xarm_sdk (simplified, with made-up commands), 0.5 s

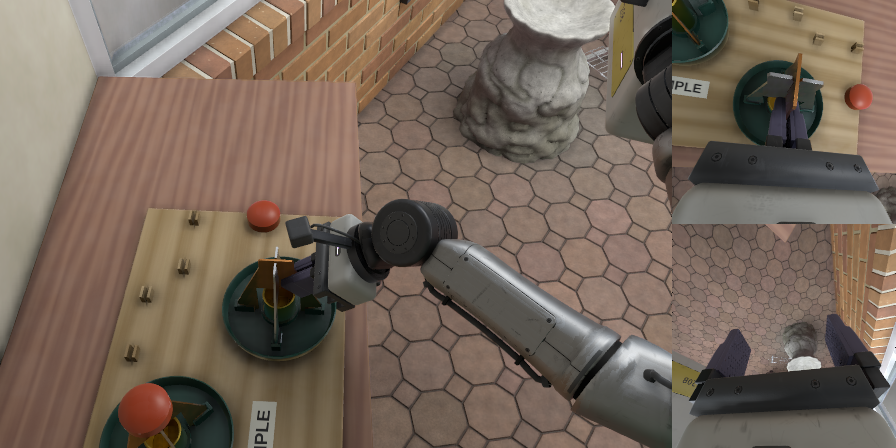R 444 -46 1037, 2 3 -100, 90 -44 1, 94. L 436 503 869, 72 20 -67, 27 -96 0, 2. Base. Camera 309 840 1496, 14 -56 -81, -96 -29 4
right.set_servo_cartesian([444.3, -46.3, 1036.6, 179.6, -1.9, 63.8])
right.set_gripper_position(850)
left.set_servo_cartesian([435.6, 503.5, 868.7, 179.9, -47.9, 15.4])
left.set_gripper_position(20)
base.move(0.0, 0.0, 0.0)

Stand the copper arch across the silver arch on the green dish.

right.set_servo_cartesian([444.2, -46.5, 1036.7, 179.6, -1.9, 63.8])
left.set_servo_cartesian([435.3, 503.3, 868.7, 179.9, -48.0, 15.5])
left.set_gripper_position(191)
base.move(-0.1, 0.0, 0.0)
